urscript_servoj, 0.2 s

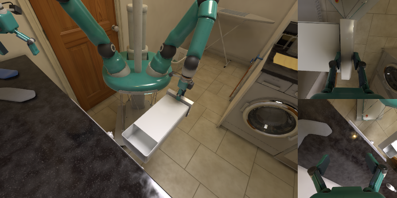R joints 16 7 69 -19 98 -20, 392 -436 475, 0 0 -100, 0 100 0, 96. L joints 8 12 141 -40 29 73, 325 254 167, 2 -2 -100, -71 70 -3, 34. Torso joints 510. Camera 888 -11 741, -69 9 -72, 7 100 5
servoj([0.2829, 0.1253, 1.1956, -0.3391, 1.7120, -0.3491]) # right
rq_move(0) # right
servoj([0.1377, 0.2029, 2.4683, -0.7009, 0.5131, 1.2741]) # left
rq_move(166) # left
set_torso([0.510])

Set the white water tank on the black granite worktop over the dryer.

servoj([0.2835, 0.1239, 1.1979, -0.3387, 1.7101, -0.3495]) # right
servoj([0.0810, 0.0522, 2.4154, -0.5119, 0.6806, 1.1105]) # left
rq_move(255) # left
